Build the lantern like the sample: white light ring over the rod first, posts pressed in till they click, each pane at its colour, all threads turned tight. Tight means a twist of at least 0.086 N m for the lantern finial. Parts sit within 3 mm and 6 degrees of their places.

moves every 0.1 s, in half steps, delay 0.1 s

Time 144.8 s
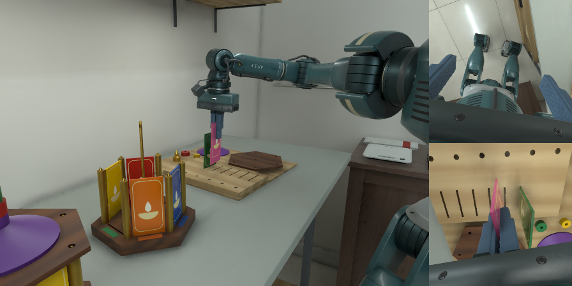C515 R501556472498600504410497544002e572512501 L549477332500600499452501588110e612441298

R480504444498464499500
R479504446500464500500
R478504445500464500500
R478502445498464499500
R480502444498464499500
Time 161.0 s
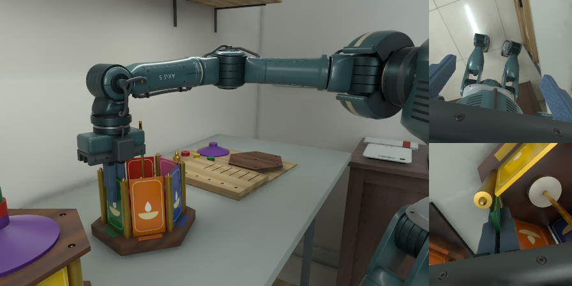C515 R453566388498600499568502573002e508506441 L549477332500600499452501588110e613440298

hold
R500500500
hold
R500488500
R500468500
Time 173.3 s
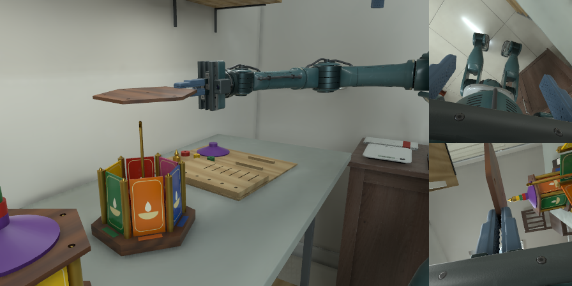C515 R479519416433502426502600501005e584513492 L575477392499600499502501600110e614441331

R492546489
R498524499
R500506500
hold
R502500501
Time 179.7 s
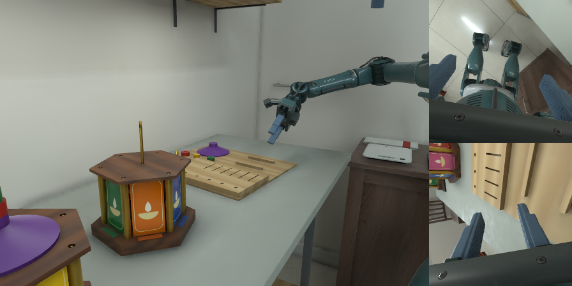C515 R545562495448560439510575566044e647511532 L575477392499600499502501600110e614441331

R515504520
R504500506503500499500
R500500500
hold
hold
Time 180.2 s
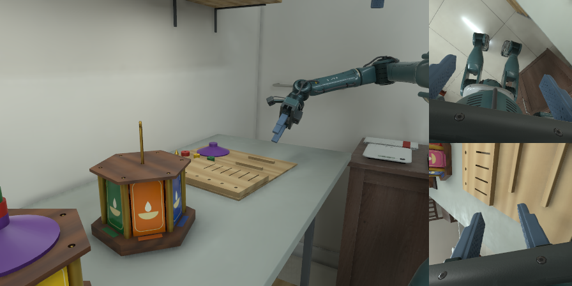C515 R549562500450564442510571570044e650510532 L575477392499600499502501600110e614441331

hold
R500502500
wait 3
B502500504
B506499514
B511497527
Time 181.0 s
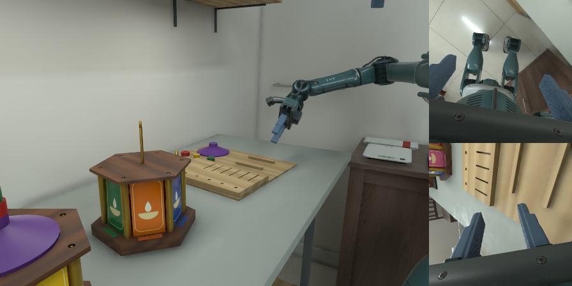C515 R548563499451564441510571570044e650510532 L575476391499600499501501600110e614441331

B516496541
B521496553
B525495563
B528494569
B529494572
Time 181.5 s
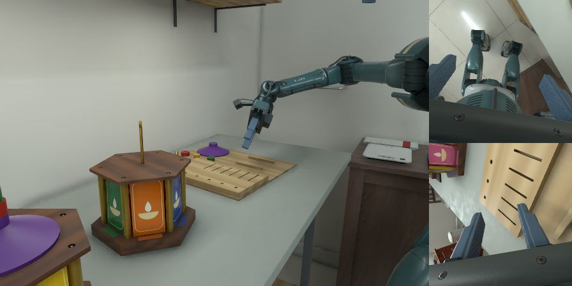C515 R520563478463564433497571570044e618510530 L567476377499600499483501598110e616441325

B529495572
B527495568
B525495562
B521496553
B516497541
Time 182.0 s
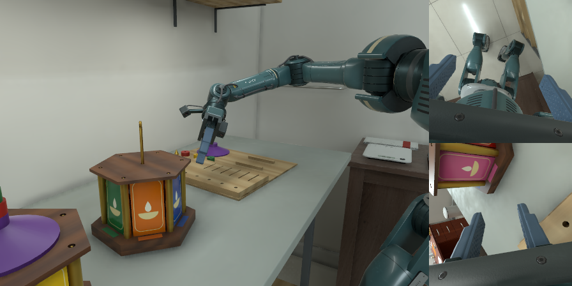C515 R491563444480565426480571568044e569510516 L560477357500600499460501592110e621441318

B511498528
B505498514
hold
hold
hold
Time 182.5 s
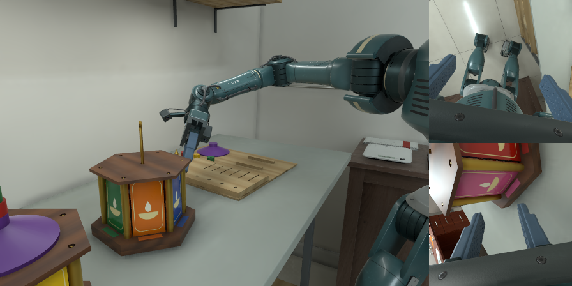C515 R483563430486565425474571566044e554510508 L559477349500600499452501588110e623441316

hold
hold
hold
R503502521504498502500
R508504548510498503500
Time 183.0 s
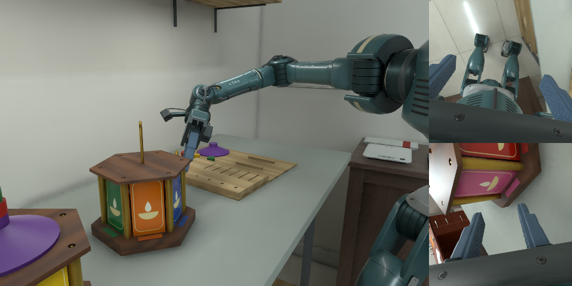C515 R483563430486565425474571566044e554510508 L560477349500600499452501588110e623441316

R510506576515498505500
R513506593521496508500
R515508603523494507500
R516510605523494507500
R515510607523494507500
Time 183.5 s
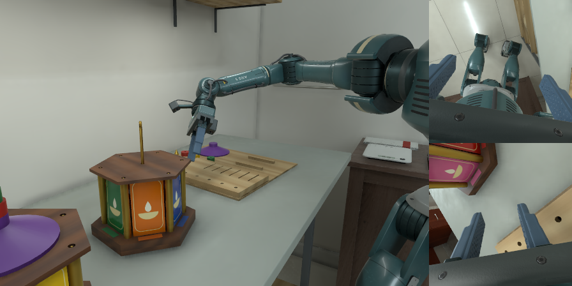C515 R486564451485575435469559575044e563509513 L560477349500600499452501588110e623441316

R514508609523496507500
R514508609522496506500e536500513
R515508607523494507500e532504511
R514508606523494507500
R514508609523496507500
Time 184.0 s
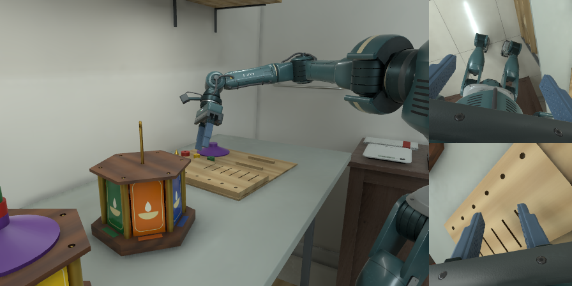C515 R491566484482587453461537584044e574508517 L560476349500600499452501588110e623441316

R514508609523496507500
R514508609523494507500
R514508609523494507500
R514506609523496507500e518504504
R514506604523496507500
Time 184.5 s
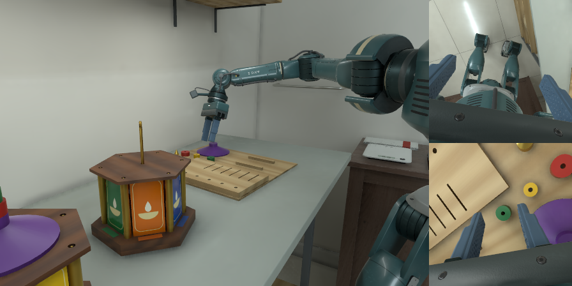C515 R495568514479594472455516588044e581506518 L560477349500600499452501588110e623441316

R513506597521496508500
R509504578517496506500
R505502554512498503500
R503502526
hold
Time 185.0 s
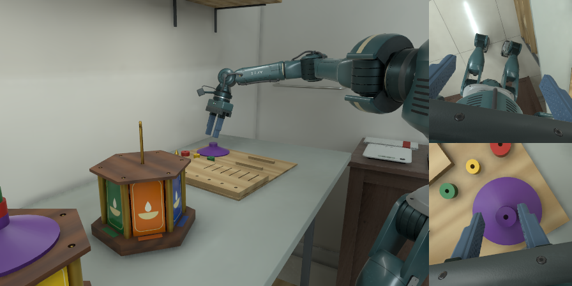C515 R498569534475596485452501587044e583507519 L560477349500600499452501588110e624441316

R500500500502500501500
hold
hold
hold
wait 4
R505516504498500499500
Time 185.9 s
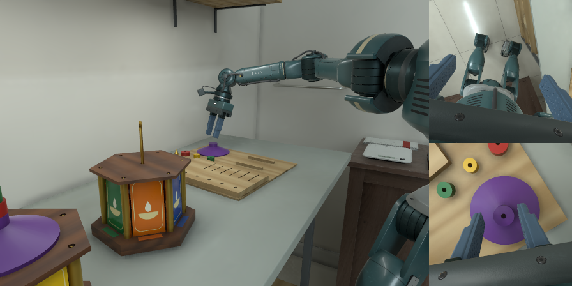C515 R498569535474596486451500587044e583507519 L560477349500600499452501588110e623441316

R510534507
R506540505
R504534502
R500520500
hold
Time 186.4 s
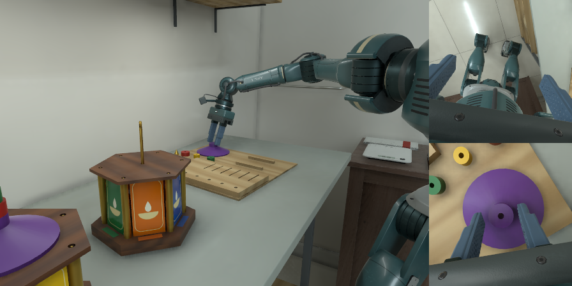C515 R499577536475596485451501587044e583508519 L560477349500600499452501588110e623441316

hold
R501500498500500500460
R501500498500500500460
R500500500500500500462
hold
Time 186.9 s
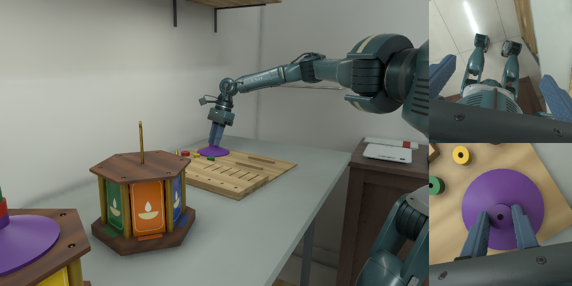C515 R499577535474596485451501587029e583508519 L560477349500600499452501588110e623441316

hold
hold
R499482497
R494464488
R489456464500498500500e506496501
R481458438500496500500e497498501
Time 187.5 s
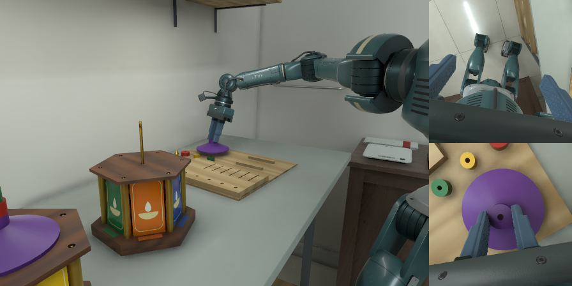C515 R499573533475596485451501587029e583507519 L560477349500600499452501588110e623441316

R474456419500494500500e494498499
R471456408498494499500e484492497
R470456406498494499500e478494496
R470458406500494500500e476498495
R469456408499494502500e468502493
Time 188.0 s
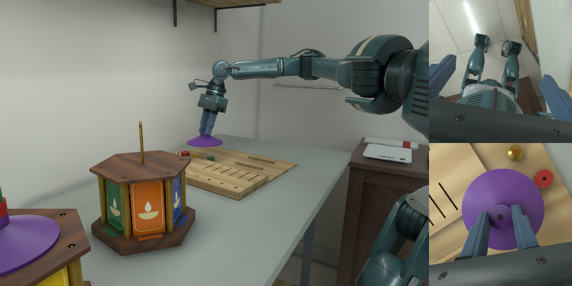C515 R491561510476596484447501585029e581506518 L560476349500600499452501588110e623441316

R469456408497494501500
R470456406497494501500
R470458406500492500500
R469456408500492500500
R469456408500494500500
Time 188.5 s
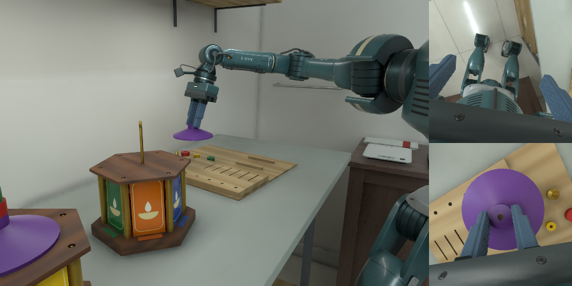C515 R484550487476595482442501582029e569506515 L560477349500600499452501588110e623441316

R469456408499494502500
R469456408499494502500
R469456408500494500500
R469456408500494500500
R469456408499494502500
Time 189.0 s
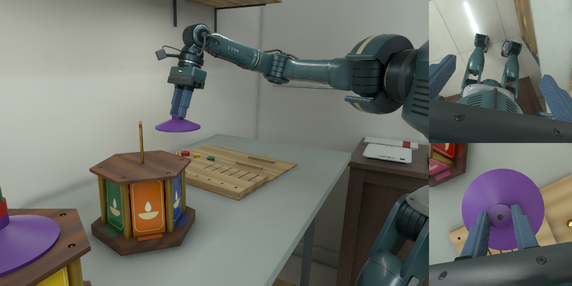C515 R474537459478595480437501578029e551508506 L560477349500600499452501588110e623441316

R469456408499494502500e437492441
R469456408499494502500e439488438
R471456408500494500500e441484429
R470458410500494500500
R472460416499494502500
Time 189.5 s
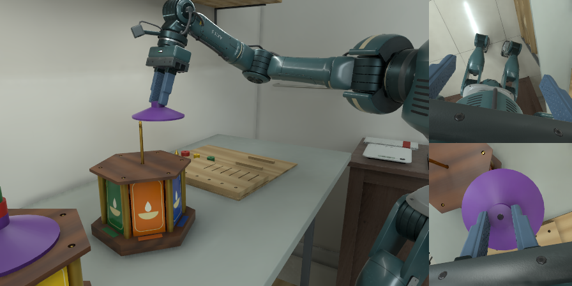C515 R466526434479595478433502574029e533506489 L560477349500600499452501588110e623441316

R478468434
R486478456499498502500
R492490479
hold
hold
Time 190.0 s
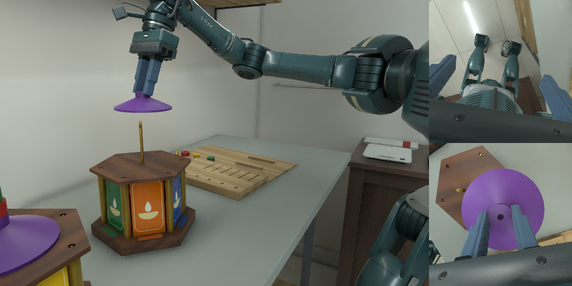C515 R461520420479595478431502572029e525502475 L560477349500600499452501588110e623441316

hold
hold
R503500484
R505502467
R507504452
R508506446
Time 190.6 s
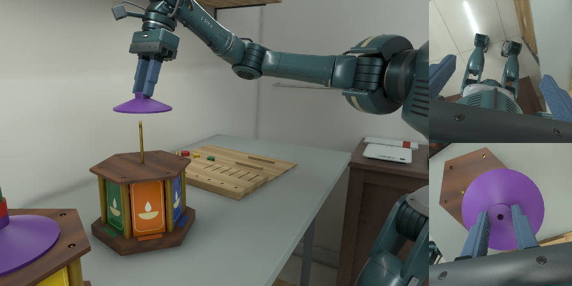C515 R462520417479595477431502572029e524502474 L560477349500600499452501588110e623441316

R509506444501500498500
R508504446
R505504456
R505504467
R502504481
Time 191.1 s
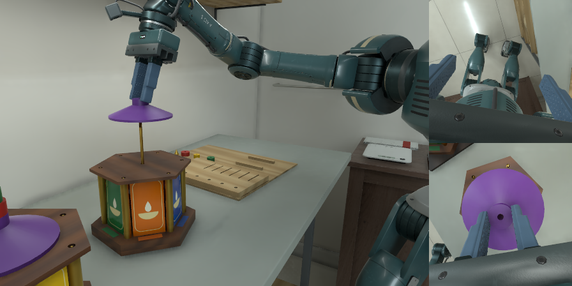C515 R464522403479595478431502572029e521502465 L560477349500600499452501588110e623441316

R501506489
R500508496
R500510500
R501514503
R502520501
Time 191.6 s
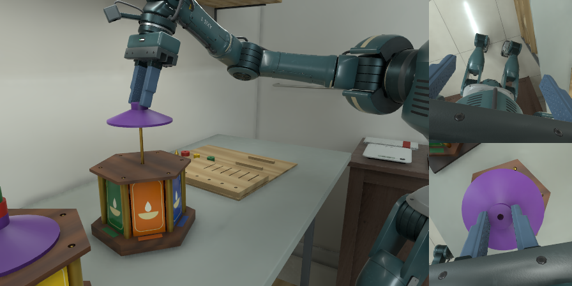C515 R464523400479595478431502572029e520502464 L560476349500600499452501588110e623441316

hold
hold
R499508502
R499498506
R497492521
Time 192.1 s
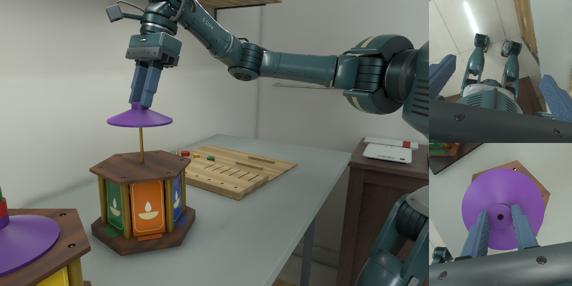C515 R464523400478595477431501572029e521502464 L560477349500600499452501588110e623441316

R496488536
R495488548
R492492554
R492494554499500502500
R493494552
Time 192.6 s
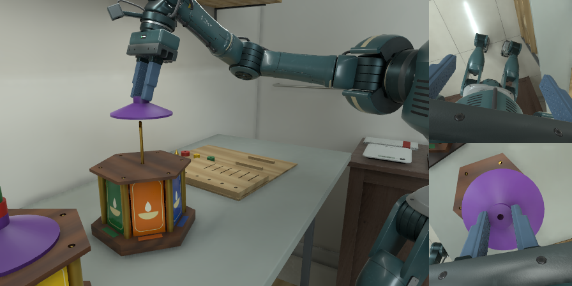C515 R463521408479595478431502572029e522502470 L560476349500600499452501588110e623441316

R495494544
R496496536
R497498521
hold
hold
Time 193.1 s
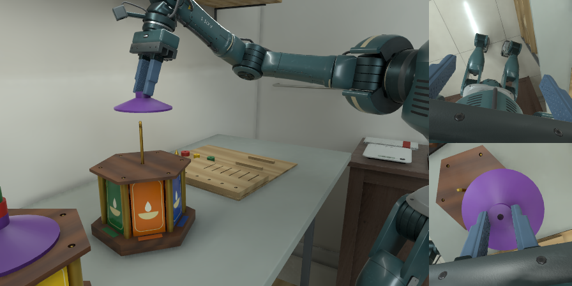C515 R462520421479595477431502572029e525502476 L560477349500600499452501588110e623441316

hold
R503500484
R505502467
R505504452
R506506445
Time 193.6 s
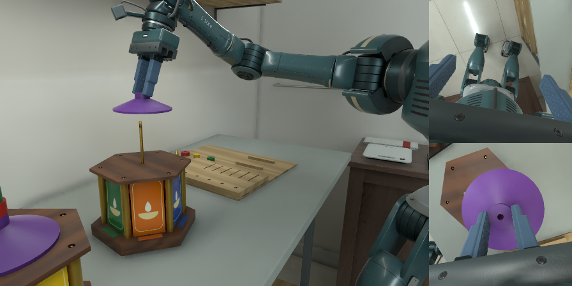C515 R462520417479595478431502572029e524502474 L560476349500600499452501588110e623441316

R510506443501500498500
R509504444
R506504454
R505502467
R502504481
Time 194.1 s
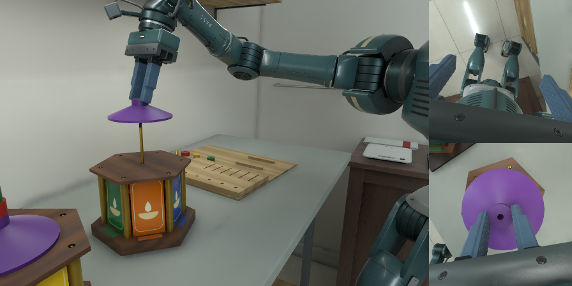C515 R464522402479595478431502572029e521502465 L560477349500600499452501588110e623441316

R501506489
R500508496
R500510500
R501514503
R502518501
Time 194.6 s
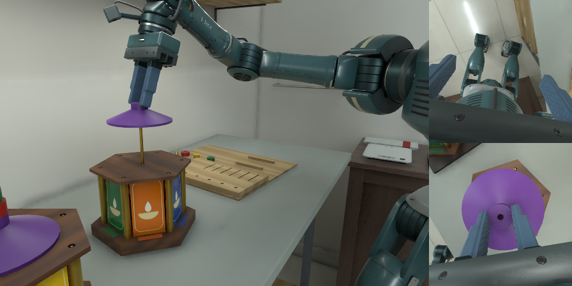C515 R464523400479595478431502572029e520502464 L560476349500600499452501588110e623441316

R500520500
hold
hold
R497508501
R496498503
R496496503
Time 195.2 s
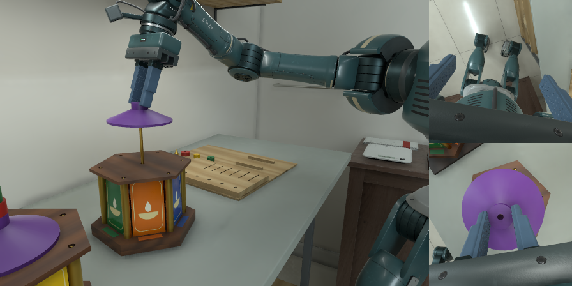C515 R464523400478595478431501572029e520503464 L560477349500600499452501588110e623441316

hold
R500500500
R500508500
R500514500
R500518500
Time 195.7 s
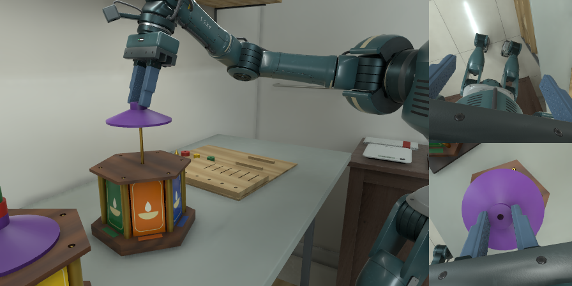C515 R464523400479595478431502572029e520503463 L560476349500600499452501588110e623441316

R500520500
hold
hold
R503508499e500492500
R505498498
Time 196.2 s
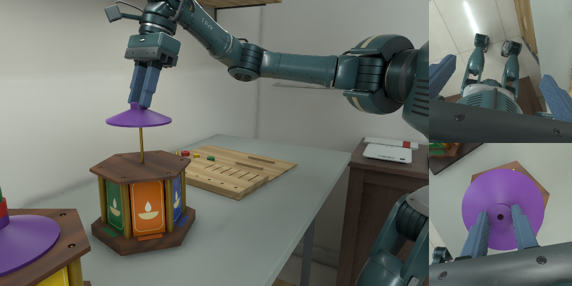C515 R464523400478595477431501572029e520503464 L560476349500600499452501588110e623441316

R505494498
R504494497
R501502498
R500508500
R500514500
